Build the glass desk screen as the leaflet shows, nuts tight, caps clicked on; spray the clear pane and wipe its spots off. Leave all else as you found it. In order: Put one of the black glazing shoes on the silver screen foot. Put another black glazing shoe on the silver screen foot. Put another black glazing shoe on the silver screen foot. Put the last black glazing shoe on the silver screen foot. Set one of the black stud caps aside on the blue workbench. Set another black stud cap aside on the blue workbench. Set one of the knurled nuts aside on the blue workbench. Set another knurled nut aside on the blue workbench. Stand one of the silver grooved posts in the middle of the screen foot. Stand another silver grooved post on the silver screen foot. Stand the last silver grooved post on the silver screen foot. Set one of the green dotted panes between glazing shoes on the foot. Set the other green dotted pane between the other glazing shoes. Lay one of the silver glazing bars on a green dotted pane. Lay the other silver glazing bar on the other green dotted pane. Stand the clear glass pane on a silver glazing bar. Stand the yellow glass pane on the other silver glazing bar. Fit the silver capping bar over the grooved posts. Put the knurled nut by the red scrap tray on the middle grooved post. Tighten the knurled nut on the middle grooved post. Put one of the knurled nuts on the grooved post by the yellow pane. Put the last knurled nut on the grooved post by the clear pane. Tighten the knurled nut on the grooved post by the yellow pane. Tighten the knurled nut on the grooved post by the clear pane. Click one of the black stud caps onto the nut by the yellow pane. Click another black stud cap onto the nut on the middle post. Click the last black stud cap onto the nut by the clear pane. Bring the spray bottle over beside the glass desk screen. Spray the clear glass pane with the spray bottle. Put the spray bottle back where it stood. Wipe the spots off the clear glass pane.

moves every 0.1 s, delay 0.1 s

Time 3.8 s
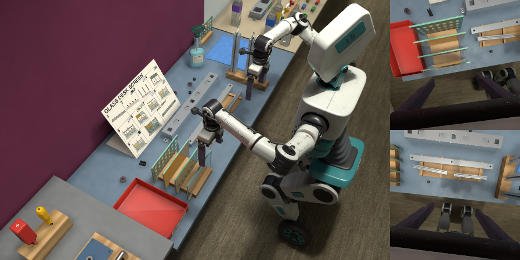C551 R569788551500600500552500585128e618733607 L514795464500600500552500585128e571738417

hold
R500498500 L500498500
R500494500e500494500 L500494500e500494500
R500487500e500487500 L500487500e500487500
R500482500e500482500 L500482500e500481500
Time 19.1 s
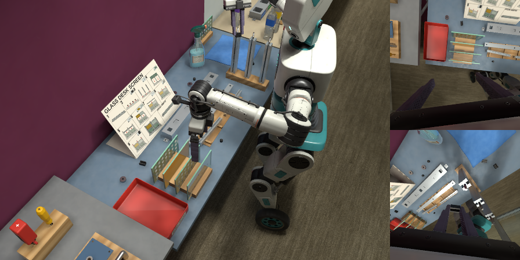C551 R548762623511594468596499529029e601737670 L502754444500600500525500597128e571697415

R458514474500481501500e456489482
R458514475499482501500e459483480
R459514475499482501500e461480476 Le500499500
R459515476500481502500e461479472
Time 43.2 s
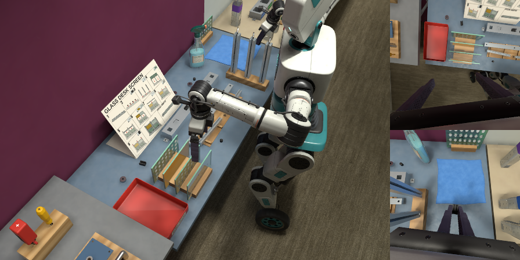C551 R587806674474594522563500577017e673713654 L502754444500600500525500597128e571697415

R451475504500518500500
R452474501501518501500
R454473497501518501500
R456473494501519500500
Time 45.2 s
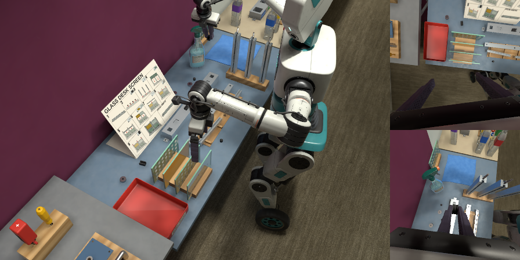C551 R515767621517593531588500453017e567703639 L502754444500600500525500597128e571697415

R498556496499501500500e491522502
R499556499
R500556499
R500555500500500501500
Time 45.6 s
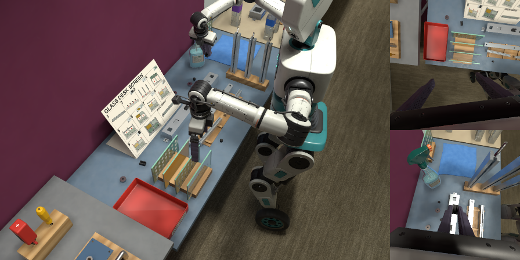C551 R514792619518594530587499451017e563714639 L502754444500600500525500597128e571697415

R500555500
R500555500
R500552500
R500548500
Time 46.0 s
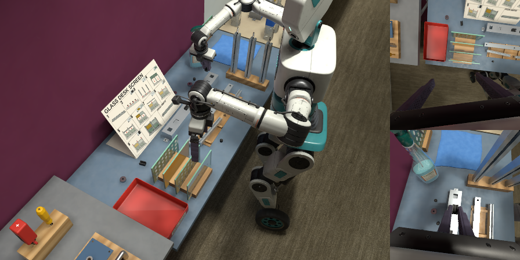C551 R514816619518594530587500451017e559726638 L502754444500600500525500597128e571697415

R500538500
R500525500
R500513500
R500505500
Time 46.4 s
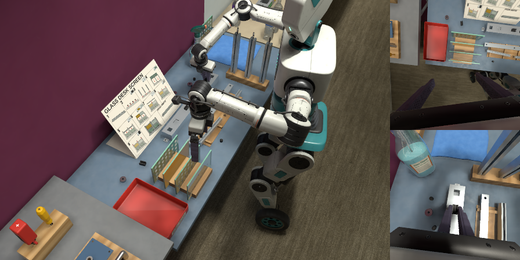C551 R514830619517594530587500451017e558733636 L502754444500600500525500597128e571697415

hold
hold
R500502500
R500505500
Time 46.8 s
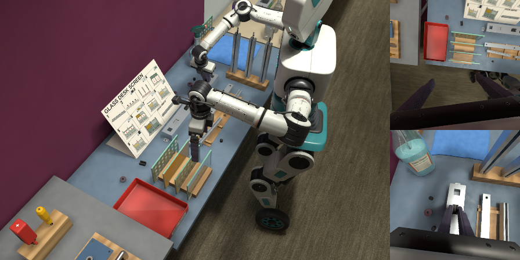C551 R514831619517594530587500451017e558734636 L502754444500600500525500597128e571697415

R500507500
R500506500
R500505500
R500504500
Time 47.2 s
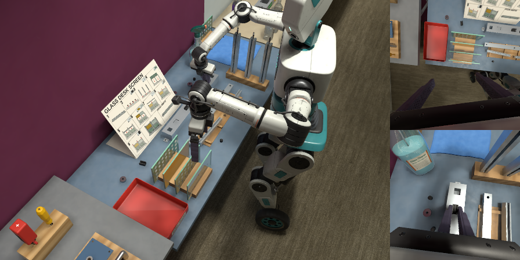C551 R514834619517594530587500451017e558735636 L502754444500600500525500597128e571697415

hold
hold
R500501500500500500511
hold
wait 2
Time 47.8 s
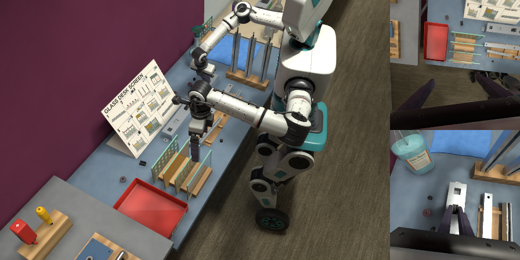C551 R514834619517594530587500451020e558736635 L502754444500600500525500597128e571697415

hold
hold
R500496500
R500489500
R501478501
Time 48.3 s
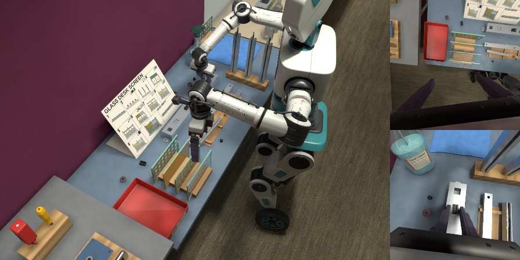C551 R514834619517594530587500451028e558736636 L502754444500600500525500597128e571697415

R502465501499500500500
R505454503497500501500
R509449507496500502500
R513449510494500503500
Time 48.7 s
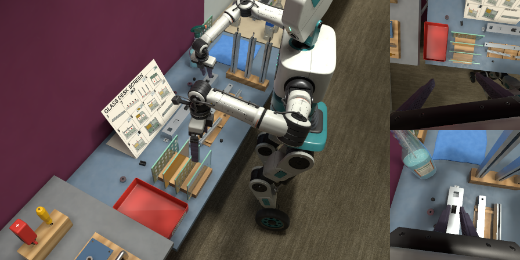C551 R515820620516594529587500451028e561727641 L502754444500600500525500597128e571697415

R514449510493500503500
R515448510494500503500
R514448510494500503500
R514448510493501502500
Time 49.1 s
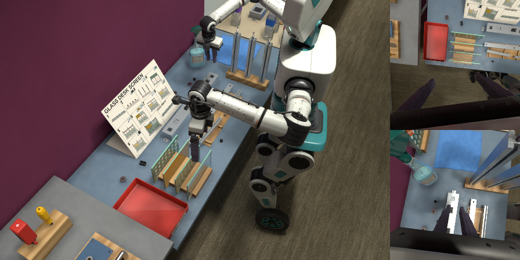C551 R522794624509598519587501451028e578714656 L502754444500600500525500597128e571697415

R514449510493501502500
R514449510494500503500e528484512
R514448510494500503500e528485510
R513449510494500502500e524488508
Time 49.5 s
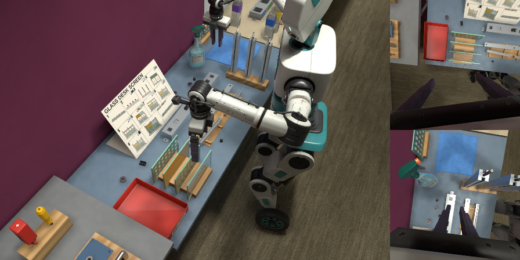C551 R527774628505599510587501451028e588709661 L502754444500600500525500597128e571697415

R512454510494500502500e520491506
R510463508495500502500
R507475505497500501500
R503487502
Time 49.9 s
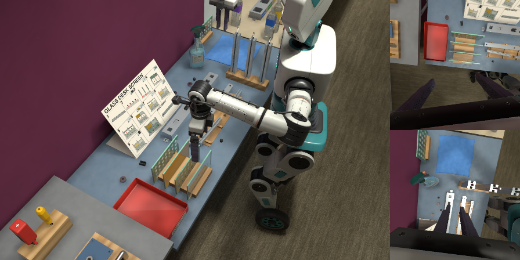C551 R533753633500600500587500451028e599704664 L502754444500600500525500597128e571697415

R501495501500500500500
hold
hold
hold
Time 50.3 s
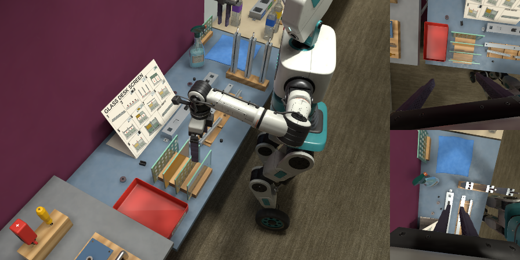C551 R534750633500600500587500451028e599704664 L502754444500600500525500597128e571697415

hold
L499500498
L497500495501499502500
L496501492503497503500
L494501490504497504500
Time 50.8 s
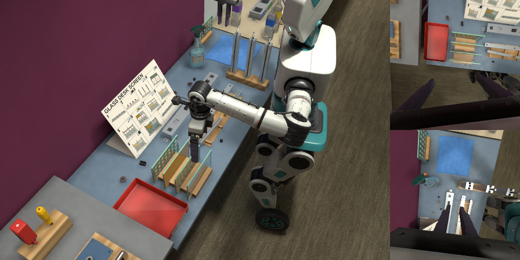C551 R534751633500600500587500451028e599704664 L502754443499600500524500597128e571698415

L492502487504496505500e507512492
L490503485504496506500e507514492
L488504484505495506500e507520490
L486506484507495507500e506525489
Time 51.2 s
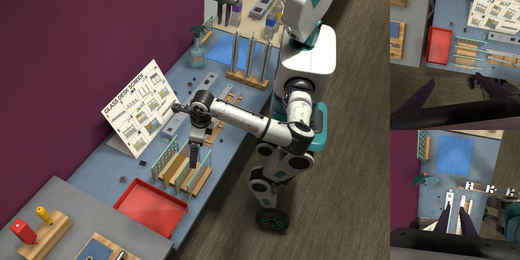C551 R534751633500600500587500451028e599704664 L498755437492599507519495598128e574704411

L485509484507495507500e504527490
L482512486507496508500e502531491
L479513489507496508500e498533493
L476514493508496508500e493533496
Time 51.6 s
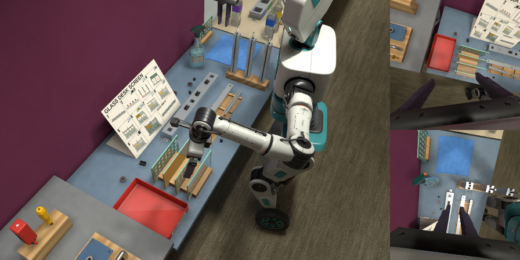C551 R534750633500600500587500451028e599704664 L490759430478596518513484598128e575720406

L473516499508498508500e489534498
L469516506507499508500e484535502
L465514512506500508500e478534506
L461511520506502508500e475530510
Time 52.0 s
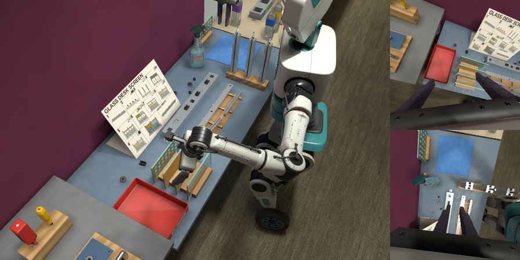C551 R534750633500600500587500451028e599704664 L478766431467590529512474596128e568735407

L458507528505503509500e471526514
L458503535503504508500e467520518
L459502540502505506500e464513522
L462502545502506504500e465507524
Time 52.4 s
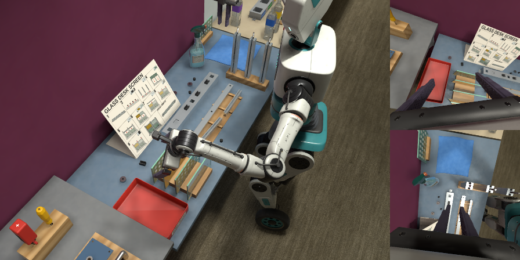C551 R534751633500600500587500451028e599704664 L462769442460584536520470593128e558743413

L465501549501506503500e465501526
L469497550498506502500e465496529
L474497549496506500500e467492531
L481502544495504497500e472487529
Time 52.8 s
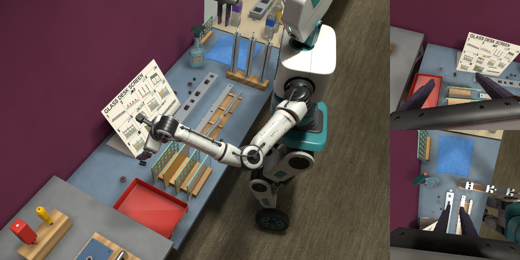C551 R534751633500600500587500451028e599704664 L446768465461583540531471591128e538743428

L487504536494503495500e477483527
L490501529493502495500e480479526
Re500500500 L491496524492501497500e483478525
Re501500500 L491492519491500498500e486478524
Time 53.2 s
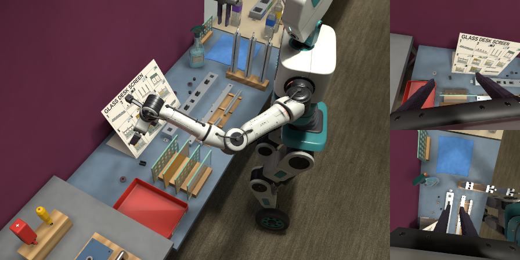C551 R534750633500600500587500451028e599704664 L440769481469589533533478592128e528734441

L492490513491500499500e489479522
L493487509492499500500e490478520
L493486506492499500500e494479519
L494485504492499501500e495482517
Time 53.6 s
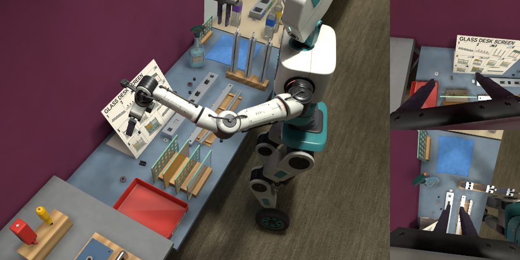C551 R534751633500600500587500451028e599704664 L437765486470593522532488594128e524727448

L495487502493498501500e498485513
L497489500495498501500e500488508
L497491499497499501500e501491505
L498494500498500501500
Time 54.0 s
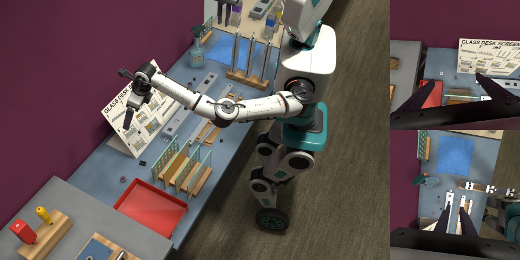C551 R534751633500600500587500451028e599704664 L435759487468594512530498595128e523719455

L499497500
hold
hold
L500501500500500500460
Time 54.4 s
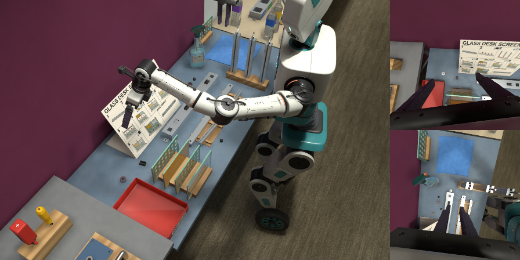C551 R534751633500600500587500451028e599704664 L434758487467594510530500595128e523718455

L500506500500500500460
L500513500500500500460
L500524500
L500534500500500500460
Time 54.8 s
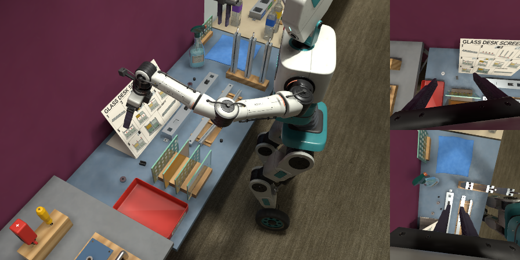C551 R534751633500600500587500451028e599704664 L434763487467594510530500595090e523722453

L500542500500500500460
L500547499500499500460
L500550500500500500477
L500550500e502518493
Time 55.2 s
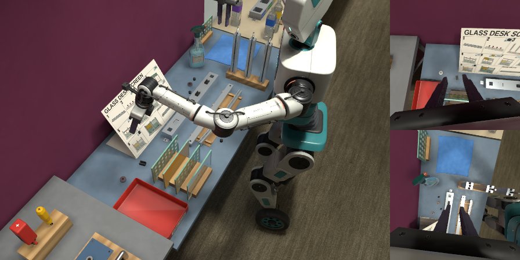C551 R534751633500600500587500451028e599704664 L434783487467594510530500595042e524731449

L500550500
L500549500
L500550500
L500549500
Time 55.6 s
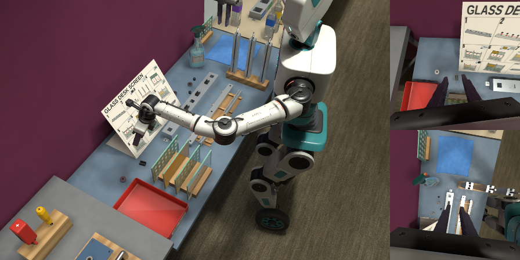C551 R534751633500600500587500451028e599704664 L434805487468594510530500595042e524740449

L500549500
L500548500
L500545500
L500538500
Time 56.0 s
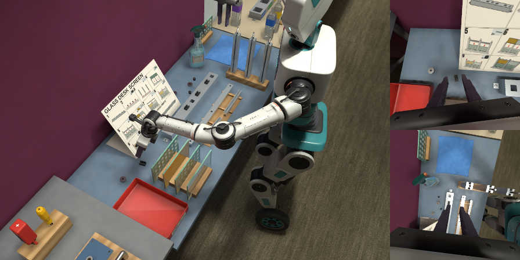C551 R534751633500600500587500451028e599704664 L434827487468594510530500595042e524750452

L500527500
L500516500e500504504
L500507500
hold
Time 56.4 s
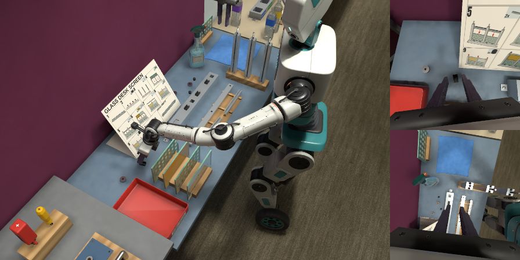C551 R534750633500600500587500451028e599704664 L434835487467594510530500595042e524753454

hold
hold
L500504500500499500500
L500510500
L500517500
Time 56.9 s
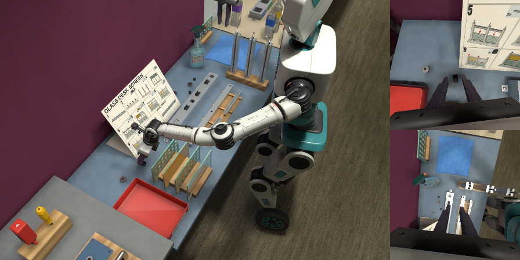C551 R534751633500600500587500451028e599704664 L434836487467594510529500596042e524753454

L500521501
L500518500
L500512500
L500506500
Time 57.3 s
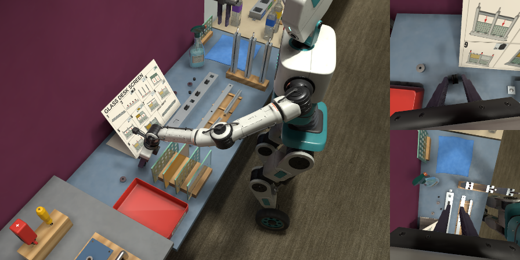C551 R534751633500600500587500451028e599704664 L434844487468594510529500596042e524758459

hold
hold
L500500500500500500460
L500500500500500500460
L500500500500499500460
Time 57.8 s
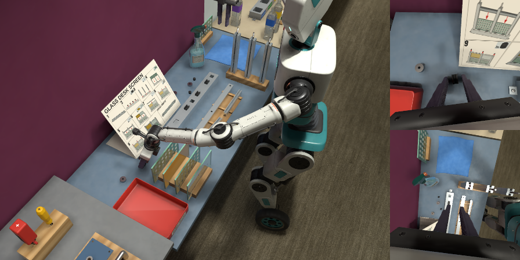C551 R534751633500600500587500451028e599704664 L434845487467594510529500596042e524758459

L500500500500500500465
L500500500500500500500
hold
hold
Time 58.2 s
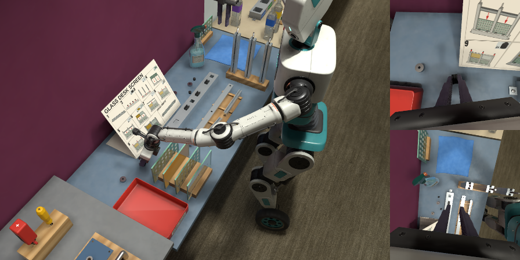C551 R534751633500600500587500451028e599704664 L434845487467594510529500596017e524758459

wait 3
L500493500
L500485500
L501472501500499500500
L504463505500497500500
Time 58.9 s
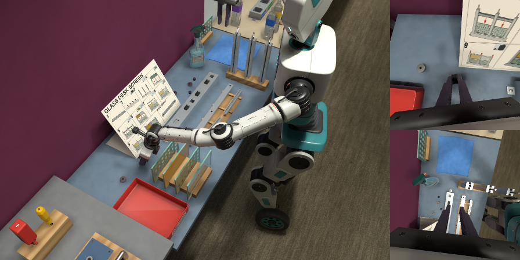C551 R534751633500600500587500451028e599704664 L434841487467594510529500596017e524757457

L509465514500491500500
L515474523500484499500e498483495
L517484528500481499500
L518490528500481499500
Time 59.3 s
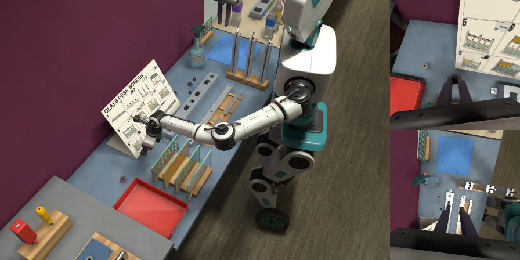C551 R534751633500600500587500451028e599704664 L438827493466594505515500599017e524749452

L518494528501481500500
L518495528501481500500
L518495528500481499500
L518494529500481499500
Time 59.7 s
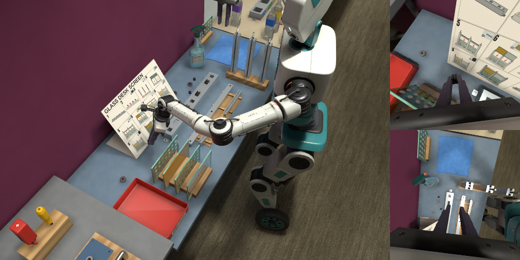C551 R534750633500600500587500451028e599704664 L447824506466594495483500599017e522748459

L518494529500481500500
L519494528500481500500e494497526
L519494528500481500500e495496528
L519494528500481500500
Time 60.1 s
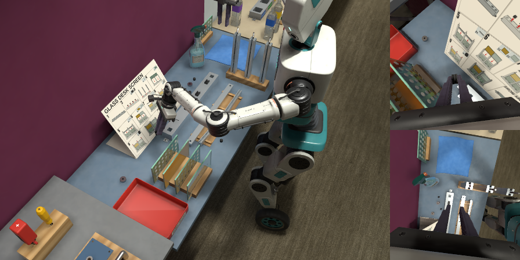C551 R534751633500600500587500451028e599704664 L455821519469594485456500590017e519747470

L519494529500482500500
L519494529500482499500
L519494529500481500500
L519495529500481500500
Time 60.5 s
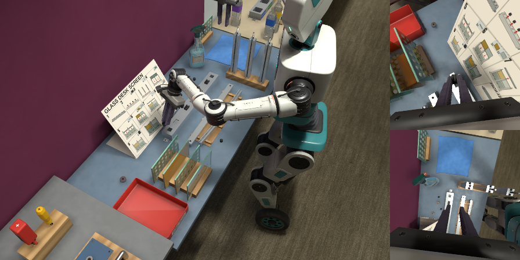C551 R534751633500600500587500451028e599704664 L463818531475594477432500574017e519747485

L519500528500481500500
L519507527500482500500
L513521520500488500500e508508528
L507533511501494500500e507513517
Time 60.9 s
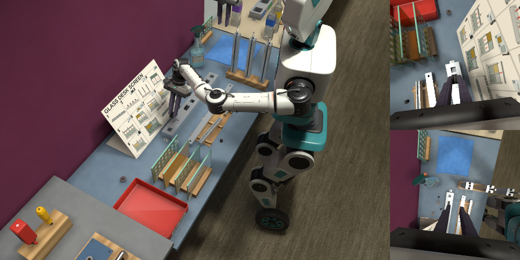C551 R534751633500600500587500451028e599704664 L471819542482594471416500554017e521749497

L503531504501497501500
L500520501
L500509500
L500503500
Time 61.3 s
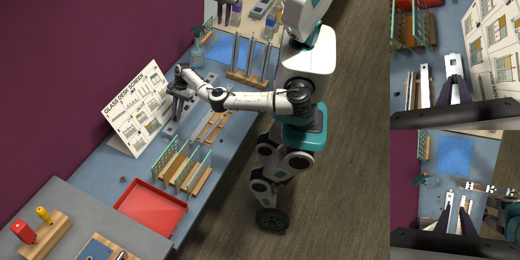C551 R534750633500600500587500451028e599704664 L473831545483594470413500549017e524754502

hold
hold
L500503500
L500506500499501499500
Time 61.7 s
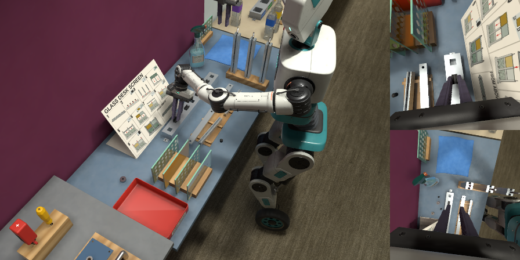C551 R534751633500600500587500451028e599704664 L473831545483594471413499549017e524754502

L500507500
L500506500
L500504500
L500503500
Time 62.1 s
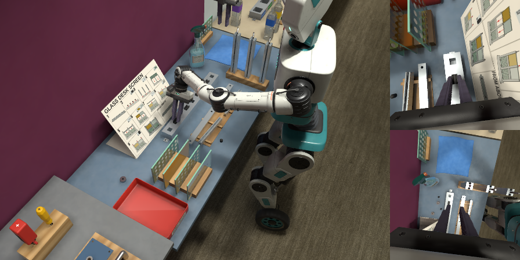C551 R534751633500600500587500451028e599704664 L473834545484594470413501550017e524755504

L500502500
hold
hold
R497506500501500499510 L500502500500500500511
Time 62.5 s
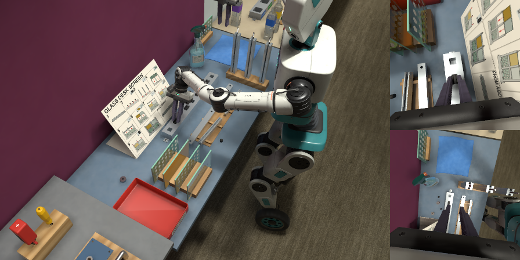C551 R534751633500600500587500451028e599704664 L473834545483594470413501550017e525756504

R493513501 L500501500
R487524502503500499500 L500496500
R482533502504500498500 L500488500
R479541502505500497500 L500473499
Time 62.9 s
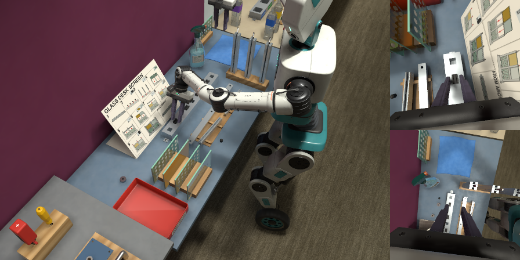C551 R529760634503600504587500451038e594706663 L473832545483594470413500550028e524755503

R477545503506500497500 L501462497501501499500
R476546503506500498500 L504456490502503498500e488478474
R476546503505500498500 L508455482502506497500
R476547503506500498500e472513484 L511456475502509496500
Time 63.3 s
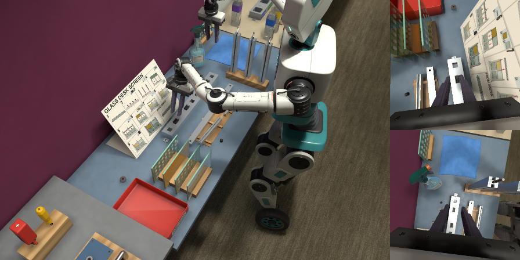C551 R520778635507599511587499451038e585710659 L474816542483595472415500553028e521749496

R476547503506500498500 L514459471503511495500
R476546503506500498500 L515460469504511495500
R476546503506500498500 L514461469503511494500e501477455
R476546503506500498500 L514461469503512494500e503466458
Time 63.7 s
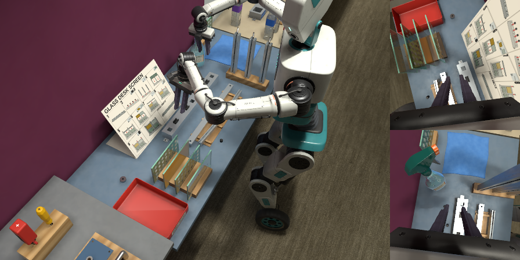C551 R509798636512597520587499451038e572718651 L480798530485597480425501566028e518742476

R476546503505500498500 L515461469503512494500e507465460
R477546503505500498500 L516460469504511494500e511470460
R479547503505500498500 L516461469504511494500e513474464
R485545502504500499500 L515460469503512494500e516473466
